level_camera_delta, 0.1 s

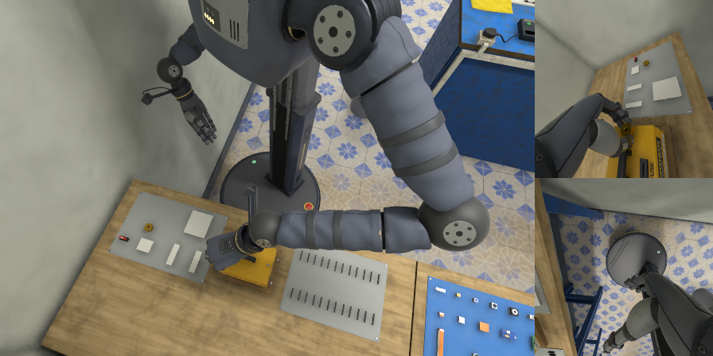R -200 776 526, 61 37 -70, -21 93 31, 96, tips 15 -12 123, 21 106 124, 4 106 125, -13 107 122, -28 104 102. L -110 743 150, 0 100 0, 98 0 19, 18, tips 14 -29 124, 24 -62 125, 6 -62 125, -10 -42 57, -22 -41 52. Base. Camera 847, -1 90 44, 100 1 0

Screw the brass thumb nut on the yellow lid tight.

R500500500 L500500501500459500505t500503500i500497500m500497500r501500500l500500500 B500500500
